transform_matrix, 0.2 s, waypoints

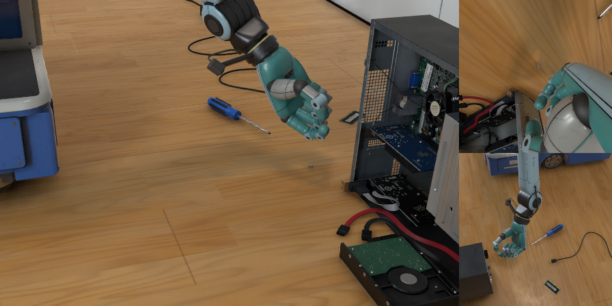R 404 724 101, 86 47 -17, -34 30 -89, 9, tips 20 36 128, 21 76 130, 8 51 88, -12 48 78, -25 46 71. Camera 1283 236 573, -83 29 -47, 32 95 3
matrix: 0.369 -0.343 0.863 0.404 -0.829 0.299 0.473 0.724 -0.420 -0.890 -0.174 0.101; gripper: 0.009; thumb: 0.020 0.036 0.128; index: 0.021 0.076 0.130; middle: 0.008 0.051 0.088; ring: -0.012 0.048 0.078; little: -0.025 0.046 0.071

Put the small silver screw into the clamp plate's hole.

matrix: 0.170 -0.375 0.911 0.398 -0.829 0.445 0.338 0.710 -0.533 -0.813 -0.236 0.104; gripper: 0.010; thumb: 0.021 0.036 0.128; index: 0.020 0.076 0.130; ring: -0.012 0.048 0.079; little: -0.025 0.047 0.071
